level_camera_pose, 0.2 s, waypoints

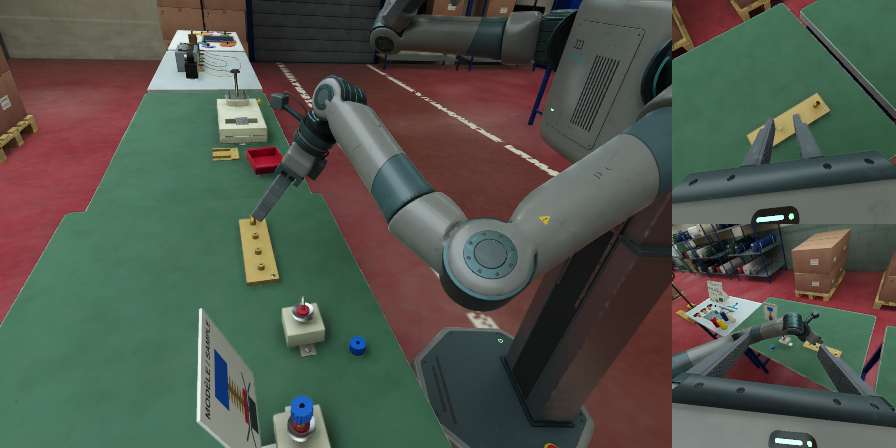R 153 30 776, -46 53 -72, -67 33 67, 128. L -120 385 639, -53 85 7, 14 0 99, 34. Camera 496, 3 54 84, 100 -6 0
R538507444454553428433533567128 L470596410447585507514500599034

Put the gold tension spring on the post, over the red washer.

L463598426447584512523501597034
